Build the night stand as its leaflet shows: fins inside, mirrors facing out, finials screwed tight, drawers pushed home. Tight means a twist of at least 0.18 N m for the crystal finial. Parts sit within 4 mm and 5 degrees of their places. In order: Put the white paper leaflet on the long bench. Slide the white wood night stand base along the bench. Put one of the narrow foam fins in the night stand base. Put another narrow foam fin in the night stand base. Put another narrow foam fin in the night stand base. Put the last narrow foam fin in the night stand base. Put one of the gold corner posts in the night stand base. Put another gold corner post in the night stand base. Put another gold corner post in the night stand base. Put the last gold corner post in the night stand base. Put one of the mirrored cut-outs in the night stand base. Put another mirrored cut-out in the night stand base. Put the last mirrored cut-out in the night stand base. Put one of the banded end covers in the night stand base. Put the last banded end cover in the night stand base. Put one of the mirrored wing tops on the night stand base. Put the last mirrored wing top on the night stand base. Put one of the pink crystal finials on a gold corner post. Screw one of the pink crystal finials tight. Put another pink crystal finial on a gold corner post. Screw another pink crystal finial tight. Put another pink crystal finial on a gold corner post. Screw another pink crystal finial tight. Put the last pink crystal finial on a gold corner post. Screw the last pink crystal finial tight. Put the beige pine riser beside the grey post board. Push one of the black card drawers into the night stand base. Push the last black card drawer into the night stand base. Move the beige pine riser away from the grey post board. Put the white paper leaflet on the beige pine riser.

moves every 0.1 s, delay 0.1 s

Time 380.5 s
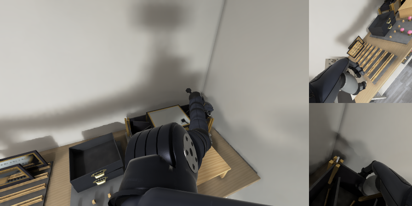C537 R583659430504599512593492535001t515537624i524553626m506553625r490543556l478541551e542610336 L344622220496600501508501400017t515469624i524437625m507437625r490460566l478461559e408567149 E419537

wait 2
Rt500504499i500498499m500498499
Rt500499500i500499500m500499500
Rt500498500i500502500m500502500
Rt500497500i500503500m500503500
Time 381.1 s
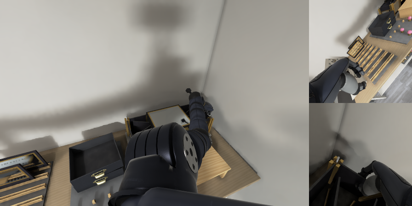C537 R583659430504599512593492535003t515536624i524554626m507553626r490543556l478541551e542610335 L344622220496600501508501400017t515469624i524437625m507437625r490460566l478461559e408567149 E419537

Rt500497500i500504500m500504500
Rt500494500i500508500m500508500r500499502l500499501
Rt500497500r500497507l501497503
Rr500498506l501498505
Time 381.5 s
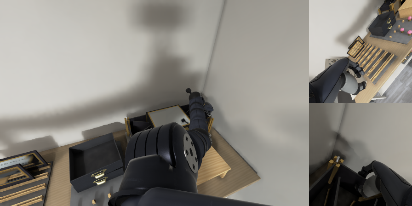C537 R583659430504599512593492535016t515531624i524561625m507561625r490542558l478540552e542610335 L344622220496600501508501400017t515469624i524437625m507437625r490460566l478461559e408567149 E419537

Rr500497507
Rr500498507l500500502
R500498500r500499507l500500502
R500491500r499501507
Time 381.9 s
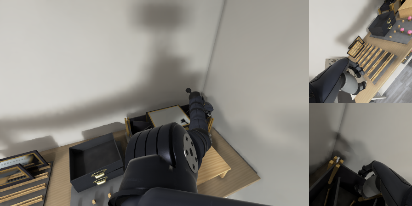C537 R583659430504599512593492535017t515531624i524563626m507563625r490539565l479539556e542610336 L344622220496600501508501400017t515469624i524437625m507437625r490460566l478461559e408567149 E419537

R501482500l500500502
R500472500r500501499l500500502
R500471500r500501497
R500475500e508493501
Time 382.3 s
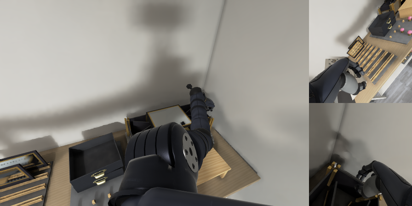C537 R582649430504599512593492535017t515531624i524563626m507563625r490540568l478539559e544608335 L344622220496600501508501400017t515469624i524437625m507437625r490460566l478461559e408567149 E419537

R500484500r500500498
R500493500
hold
hold
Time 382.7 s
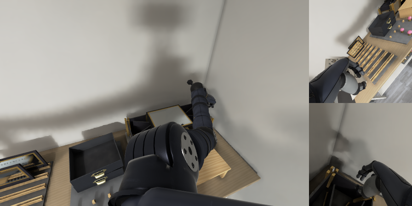C537 R583645430504599512593492535017t515531624i524563626m507563625r490540567l478539559e546607335 L344622220496600501508501400017t515469624i524437625m507437625r490460566l478461559e408567149 E419537

R500500500
R500496499
R499490497
R496483489
R492479478
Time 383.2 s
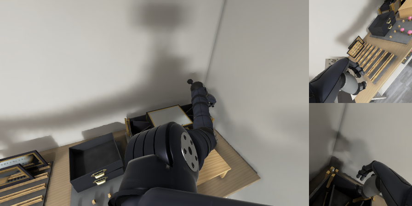C537 R582642429504599512593492535017t515531624i524563626m507563625r490540567l478539559e547608333 L344622220496600501508501400017t515469624i524437625m507437625r490460566l478461559e408567149 E419537

R489479466
R485483456
R484488452
R485493455
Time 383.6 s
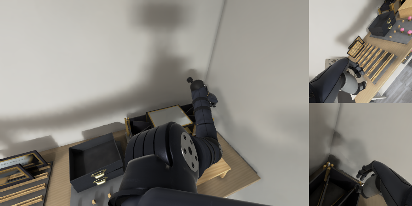C537 R577633413504599513593492535017t515531624i524563626m507563625r490540567l478539559e550616320 L344622220496600501508501400017t515469624i524437625m507437625r490460566l478461559e408567149 E419537

R488497464e503512473
R491500475e503507480
R495500486
R498500494
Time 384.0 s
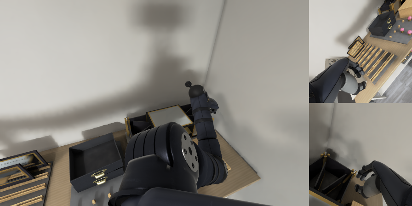C537 R573632401504599513593492535017t515531624i524563626m507563625r490540567l478539559e550619312 L344622220496600501508501400017t515469624i524437625m507437625r490460566l478461559e408567149 E419537

hold
hold
hold
hold
B500500503
